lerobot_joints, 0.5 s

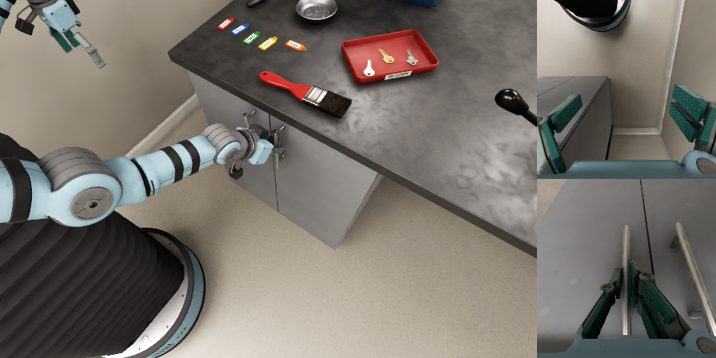R joints 34 10 33 15 -28 -9, 578 -306 768, 64 -5 -77, 7 100 0, 12. L joints 34 0 81 0 -115 0, 455 212 905, 0 0 -100, 0 100 0, 120. Torso joints 419. Camera 252 -581 1383, 34 33 -88, 60 -80 -6
{"right_j1.pos": 33.5, "right_j2.pos": 9.5, "right_j3.pos": 33.4, "right_j4.pos": 14.7, "right_j5.pos": -27.8, "right_j6.pos": -8.9, "right_grip.pos": 10, "left_j1.pos": 33.9, "left_j2.pos": 0.0, "left_j3.pos": 81.2, "left_j4.pos": -0.1, "left_j5.pos": -115.1, "left_j6.pos": 0.0, "left_grip.pos": 100, "t1.pos": 419.0}

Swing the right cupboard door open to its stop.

{"right_j1.pos": 25.2, "right_j2.pos": 10.6, "right_j3.pos": 48.2, "right_j4.pos": 13.4, "right_j5.pos": -33.9, "right_j6.pos": -5.5, "right_grip.pos": 0, "left_j1.pos": 33.5, "left_j2.pos": 0.1, "left_j3.pos": 82.2, "left_j4.pos": 0.1, "left_j5.pos": -115.5, "left_j6.pos": 0.0, "left_grip.pos": 100, "t1.pos": 419.1}
